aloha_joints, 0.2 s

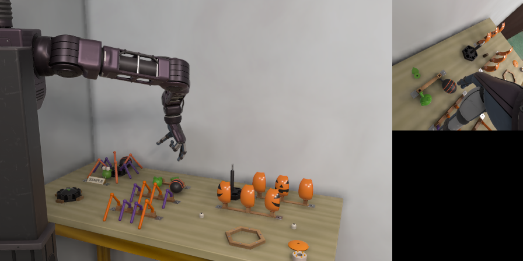R joints 61 71 -87 80 80 -66 117, 437 -420 171, 14 53 -84, -22 -81 -55, 81, tips 13 -11 103, 20 89 104, 5 90 105, -8 34 55, -18 33 50. Torso joints 839. Base. Camera -1007 -462 611, 97 -4 -24, -4 -100 0
[1.065, 1.232, -1.513, 1.399, 1.403, -1.160, 2.048, 1.00, 0.013, -0.011, 0.103, 0.020, 0.089, 0.104, 0.005, 0.090, 0.105, -0.008, 0.034, 0.055, -0.018, 0.033, 0.050, 0.839, 0.000, 0.000, 0.000]

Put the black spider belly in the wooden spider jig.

[1.202, 1.246, -1.686, 1.337, 1.417, -1.137, 1.965, 1.00, 0.013, -0.010, 0.103, 0.020, 0.089, 0.104, 0.005, 0.090, 0.105, -0.008, 0.034, 0.055, -0.018, 0.033, 0.050, 0.840, 0.000, 0.000, 0.000]
